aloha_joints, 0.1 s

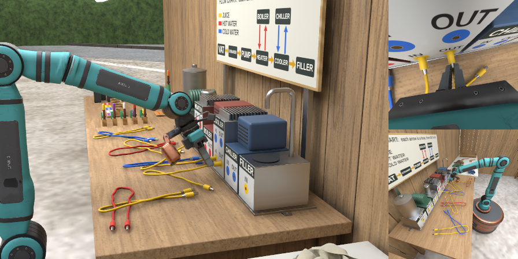R joints 2 -4 116 -21 44 -168, 680 -81 60, 41 -26 -87, -9 -96 25, 8. Base. Camera 173 -1426 536, 31 92 -24, 95 -32 -1
[0.043, -0.078, 2.025, -0.360, 0.772, -2.939, 0.07, 0.000, 0.000, 0.000]

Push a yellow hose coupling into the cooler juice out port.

[0.043, -0.078, 2.025, -0.360, 0.773, -2.939, 0.23, 0.000, 0.000, 0.000]
